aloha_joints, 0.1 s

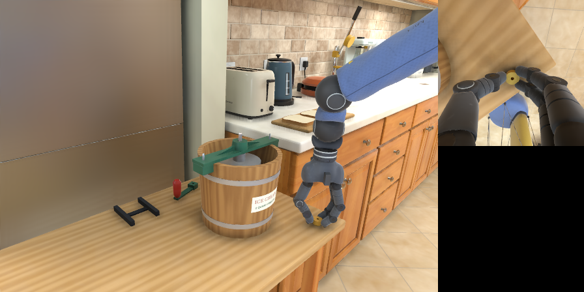R joints 22 126 -57 118 -49 16 -100, 311 -793 25, -1 1 -100, -94 -34 1, 15, tips 0 -20 177, 15 17 178, -15 19 178. Torso joints 492. Base. Camera 290 38 513, 34 -88 -34, -93 -37 2
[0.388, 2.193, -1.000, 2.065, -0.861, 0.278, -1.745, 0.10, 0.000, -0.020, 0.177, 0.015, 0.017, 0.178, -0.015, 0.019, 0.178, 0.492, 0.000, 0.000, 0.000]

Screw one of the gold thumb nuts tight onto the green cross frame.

[0.391, 2.220, -0.976, 2.070, -0.876, 0.309, -1.744, 0.00, 0.000, -0.011, 0.173, 0.015, 0.013, 0.176, -0.015, 0.011, 0.175, 0.492, 0.000, 0.000, 0.000]
